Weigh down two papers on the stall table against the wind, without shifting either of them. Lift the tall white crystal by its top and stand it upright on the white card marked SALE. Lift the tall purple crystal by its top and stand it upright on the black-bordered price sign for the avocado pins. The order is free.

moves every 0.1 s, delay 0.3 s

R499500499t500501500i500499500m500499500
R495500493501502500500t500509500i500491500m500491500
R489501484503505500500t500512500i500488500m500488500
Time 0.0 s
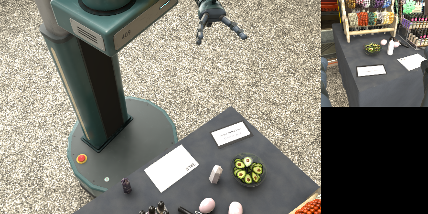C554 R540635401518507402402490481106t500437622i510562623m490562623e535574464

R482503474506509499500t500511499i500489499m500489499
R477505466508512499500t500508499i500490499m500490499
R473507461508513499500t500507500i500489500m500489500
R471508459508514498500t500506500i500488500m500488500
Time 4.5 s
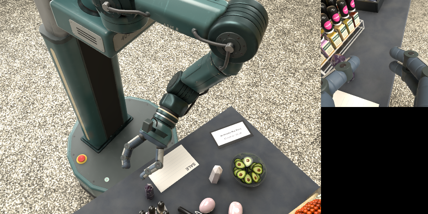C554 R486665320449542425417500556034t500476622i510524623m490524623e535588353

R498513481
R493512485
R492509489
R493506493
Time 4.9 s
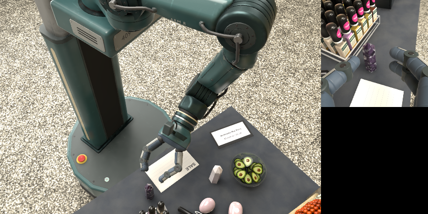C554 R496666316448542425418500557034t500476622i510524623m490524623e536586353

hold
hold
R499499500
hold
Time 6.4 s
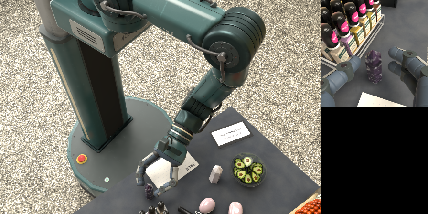C554 R493671310449542425418500557030t500478622i510522623m490522623e532590347

Rt500504500i500495500m500495500
Rt500504500i500495500m500495500
Rt500499500i500494500m500499500
Rt500504498i500496498m500496498
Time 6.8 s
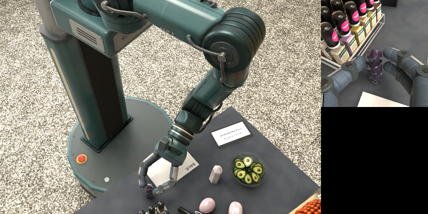C554 R493671310449542425418500557018t500483622i510516623m490516623e532590347

Rt500510496i500493497m500492497
Rt500515494i500491496m500490496
hold
Rm500490496
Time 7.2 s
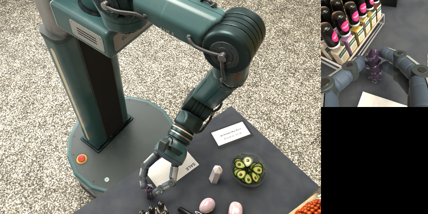C554 R493671310449542425418500557015t500483622i510512624m490513623e532590347

Ri500490496
hold
R499498501
R499490501
R501482502
R507476507500497500500
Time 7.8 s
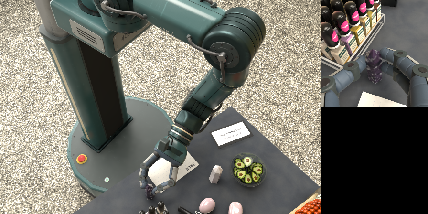C554 R493671310449542425418500557013t500485622i510512623m490513623e532590347

R516474514500493500500
R526479522500488500500
R533487529500484500500
R536493532500483500500
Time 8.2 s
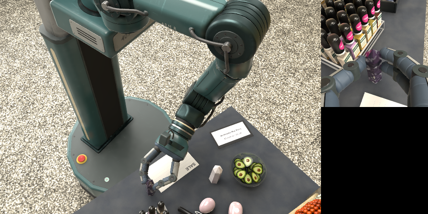C554 R495664312450542424417500555013t500485622i510512623m490513623e533584349

R536496532500483500500
R536498531500482500500
R536499531500482500500
R536499531500482500500
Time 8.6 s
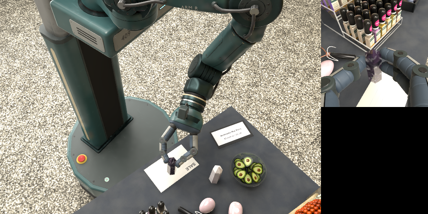C554 R509658323468543416407500536013t500485622i510512623m490513623e543579368

R536500531500482500500
R535501530500483500500
R534502529500483500500
R531504527500484500500
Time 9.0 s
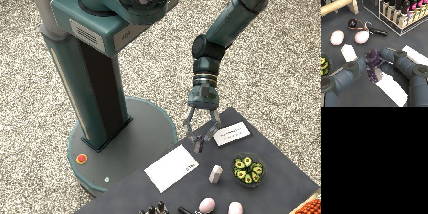C554 R525657337492542410400500509013t500485622i510512623m490513623e549579390

R527506523500486500500
R521510518500488499500
R515514513500490499500
R508516507501492500500
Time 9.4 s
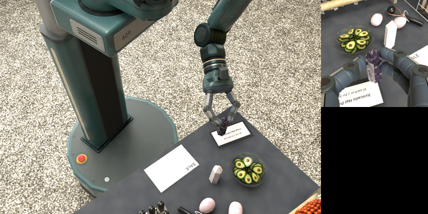C554 R541658350514542410401499484013t500485622i510512623m490513623e550580407

R502515502501494500500
R499509500500496500500
hold
hold
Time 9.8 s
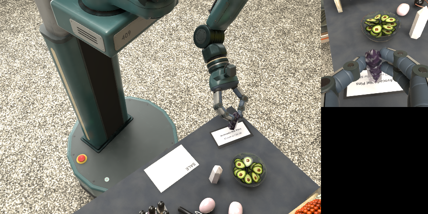C554 R548664356528542414405500469013t500485622i510512623m490513623e549586412

hold
R498504500
R498509499
R499509499
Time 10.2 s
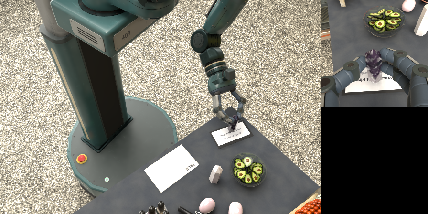C554 R549667357531542415406500466013t500485622i510512623m490513623e549589413

R499506500
R499503500
hold
hold
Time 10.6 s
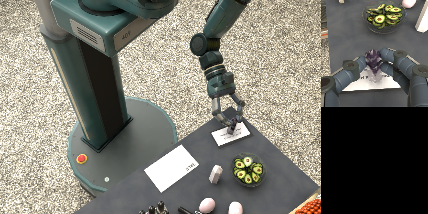C554 R548670356531542415406500466013t500485622i510512623m490513623e549592413

Rt500510496i500492497m500493497
Rt500503499i500497499m500497499
Rt500499500i500501500m500501500
Rt500498500i500502500m500502500
Rt500497500i500503500m500503500
Rt500496500i500504500m500504500
Rt500490500i500511500m500510500
Rt500492500
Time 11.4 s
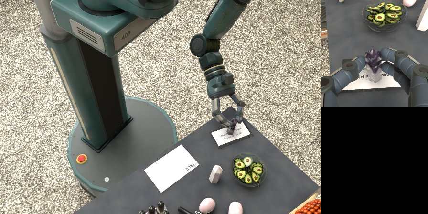C554 R548671356531542415406500466016t500483622i510514623m490514623e549593412

Rm500507500
hold
Rm500502500
hold
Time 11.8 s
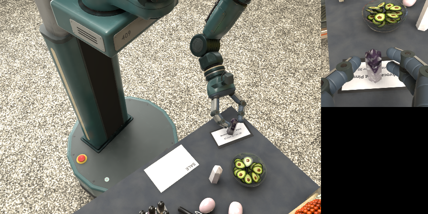C554 R549671356531542415406500466032t500475622i510522623m490522623e549593412

hold
R499490501t500495500i500505500m500505500
R498479501
R495468500502499500500
R490464497504498501500
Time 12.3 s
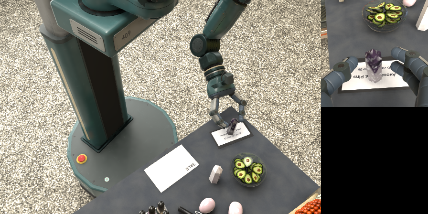C554 R549669357531542415406500466039t500473622i510526623m490526623e549591413

R478472486504497501500
R468484474505496502500i500501500m500501500e485486471
R466493470505496502500e478492463
R468499472504497501500
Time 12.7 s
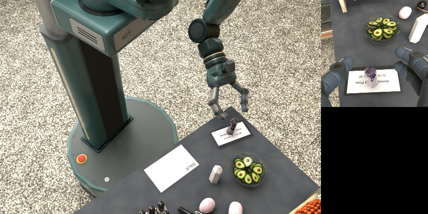C554 R546657356532546417407500463046t500469622i510530623m490530623e548579412

R473502476503497501500
R478503481503498502500
R483503485503499501500
R486502488502498501500e478494475
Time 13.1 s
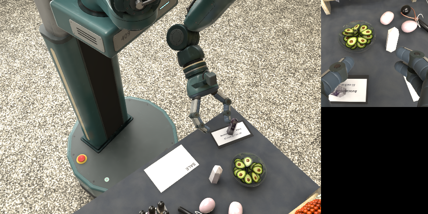C554 R532655343536552423409500458047t500469622i510530623m490530623e541576398

R491501493
hold
hold
hold
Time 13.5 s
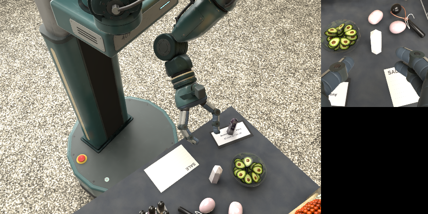C554 R526656337536556425410500456047t500469622i510530623m490530623e535575384

R503509493498501499500t500504500i500496500m500496500e495508492
R506519485496502498500t500505500i500495500m500495500
R509523479495502497500t500501500i500499500m500499500
R511523477495502497500t500504499i500496499m500496499
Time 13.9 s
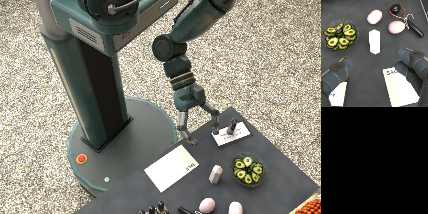C554 R526658336536555425410500456046t500469622i510530623m490530623e533576382

R510519478496502498500t500502500i500498500m500498500
R508513481t500505499i500496499m500496499
R505508485499500499500t500510498i500492499m500493499
R504505489t500499500i500500501m500500501
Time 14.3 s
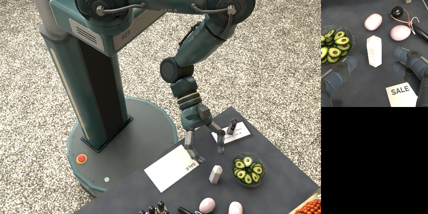C554 R530667328536549420409500459039t500473622i510526623m490526623e532585373

R502502494t500497501i500502501m500502501
hold
Ri500502500
hold
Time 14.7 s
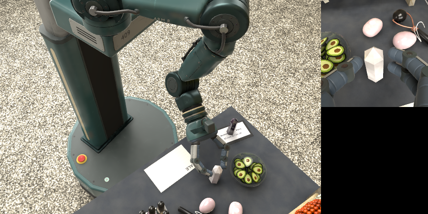C554 R533670321536547419408500460031t500478621i510522623m490523623e530589365

Rt500503500i500497500m500497500
R498500500i500496499m500497499
Ri500497500m500497500
Rt500504499i500496499m500496499
Rt500503500i500497500m500498500
Rt500504500i500495500m500496500
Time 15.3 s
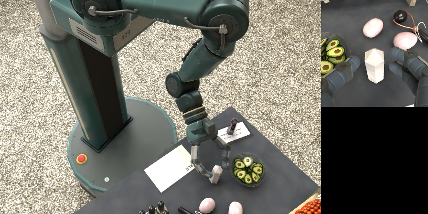C554 R533670321536547419409500460032t500476622i510523623m490523623e529589364

Rt500503501m500496501
Rt500504500i500496500
Rt500504500i500495500m500495500
Rt500505500i500495500m500494500
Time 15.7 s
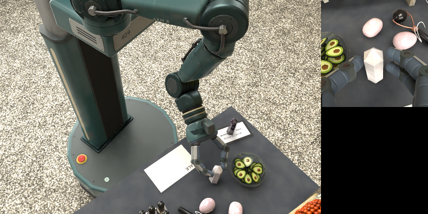C554 R533670321536547419409500460024t500481622i510518623m490519623e529589364

Rt500499500i500501500m500497500
Rt500505498i500497498m500496498
Rt500510496i500493497m500493497
Rt500515494i500490496m500491496
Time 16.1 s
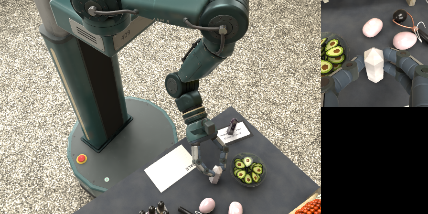C554 R533670321536547419409500460018t500483623i510516624m490516624e529589364

hold
Ri500490497m500490497
hold
hold
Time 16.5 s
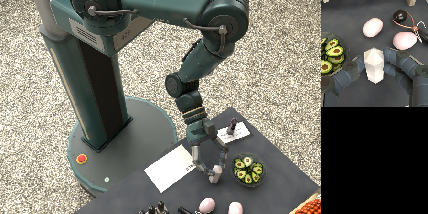C554 R533670321536547419409500460016t500484622i510515622m490515623e529589364

R499490500
R497481501500502500500
R489477504500507500500
R480477507500512500500
R470483510500516500500
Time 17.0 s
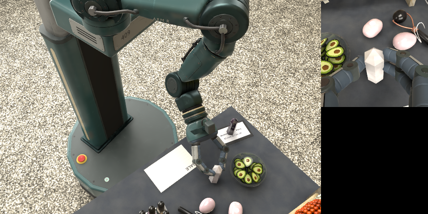C554 R533669321536547419409500460016t500484622i510515623m490515623e529587364

R462491512499517500500
R461498512499517500500e506505526
R463502511500516500500e503509523
R470507509500513500500
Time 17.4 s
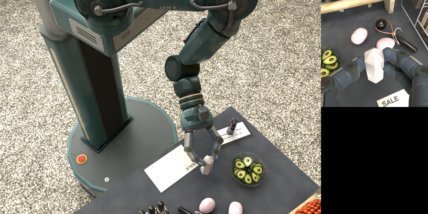C554 R523660325520548414403500478016t500485622i510515623m490515623e533580374

R478511506500511500500
R487514503500510500500
R494514502500507500500
R498509501500504500500
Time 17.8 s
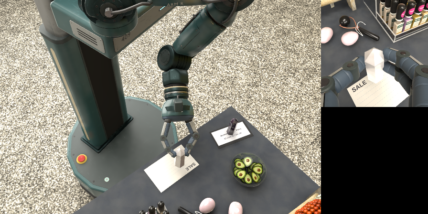C554 R510661328504547412400500496016t500485622i510515623m490515623e534583381

hold
R499500500
hold
R499501500
